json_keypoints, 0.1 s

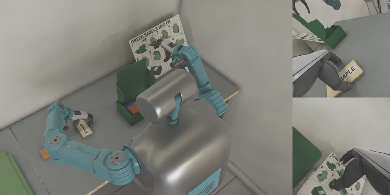R 524 -337 1129, 50 0 -87, 87 0 50, 72, tips 15 4 124, 21 90 125, 4 90 126. L 556 165 853, 0 0 -100, 6 100 0, 66, tips 15 -6 124, 21 -87 125, 4 -87 125. Base. Camera -391 490 2181, 51 -41 -75, -62 -79 1
{"right": {"points": [464.2, -336.9, 1233.7, 484.0, -337.0, 1106.8, 563.5, -337.3, 1152.1], "thumb": [15.0, 3.6, 124.5], "index": [20.8, 90.2, 125.2], "middle": [3.9, 90.1, 125.8]}, "left": {"points": [556.8, 165.7, 973.4, 559.1, 208.2, 853.3, 553.7, 122.8, 853.5], "thumb": [15.1, -6.4, 124.2], "index": [21.3, -86.7, 125.4], "middle": [4.2, -87.1, 125.3]}, "base": [0.0, 0.0, 0.000]}

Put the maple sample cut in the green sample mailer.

{"right": {"points": [464.3, -337.2, 1233.6, 484.1, -337.2, 1106.7, 563.6, -337.5, 1152.1], "thumb": [14.8, 3.6, 124.5], "index": [20.7, 90.4, 125.2], "middle": [3.9, 89.9, 125.8]}, "left": {"points": [556.0, 165.7, 956.3, 558.5, 208.2, 836.2, 553.1, 123.0, 836.3], "thumb": [15.1, -6.5, 124.2], "index": [21.3, -87.1, 125.3], "middle": [4.2, -87.6, 125.2]}}
